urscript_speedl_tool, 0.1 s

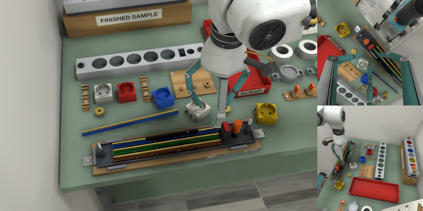R 109 550 396, 1 100 0, -88 1 -47, 58, tips 0 -35 199, 31 18 199, -31 18 199. Camera 645, -2 80 59, 100 2 0

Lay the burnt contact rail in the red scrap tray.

speedl(in_tool([-0.105, 0.143, 0.026, 0.02, 0.02, -2.01]), a=5)
rq_move(170)
set_thumb([0.000, 0.000, 0.000])
set_index([0.000, 0.000, 0.000])
set_middle([0.000, 0.000, 0.000])
